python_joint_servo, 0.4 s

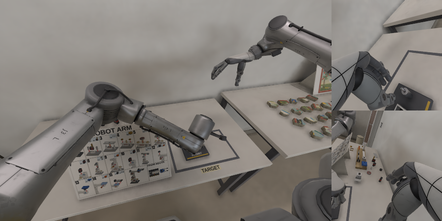R joints 67 84 -49 81 136 -78 -42, 619 -429 352, -9 25 -96, 49 85 18, 104, tips 9 -10 133, 25 112 135, 6 113 135, -11 113 131. L joints 93 3 -100 98 39 -64 104, 487 -291 102, 3 -5 -100, -85 52 -5, 27, tips 15 -29 134, 25 -72 135, 7 -72 135, -11 -43 71. Torso joints 670. Base. Camera 138 -22 637, 74 -15 -66, -20 -98 0
right.servo_j([1.171, 1.474, -0.857, 1.421, 2.378, -1.358, -0.739])
right.gripper.move(0.104)
right.move_thumb(0.009, -0.010, 0.133)
right.move_index(0.025, 0.112, 0.135)
right.move_middle(0.006, 0.113, 0.135)
right.move_ring(-0.011, 0.113, 0.131)
left.servo_j([1.618, 0.050, -1.748, 1.717, 0.678, -1.124, 1.823])
left.gripper.move(0.027)
left.move_thumb(0.015, -0.029, 0.134)
left.move_index(0.025, -0.072, 0.135)
left.move_middle(0.007, -0.072, 0.135)
left.move_ring(-0.011, -0.043, 0.071)
torso.move(0.670)
base.move(0.000, 0.000, 0.000)

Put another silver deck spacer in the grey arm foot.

right.servo_j([1.169, 1.474, -0.857, 1.421, 2.378, -1.356, -0.741])
right.move_middle(0.007, 0.113, 0.135)
left.servo_j([1.673, 0.163, -1.655, 1.781, 0.828, -1.331, 1.932])
left.move_thumb(0.015, -0.028, 0.134)
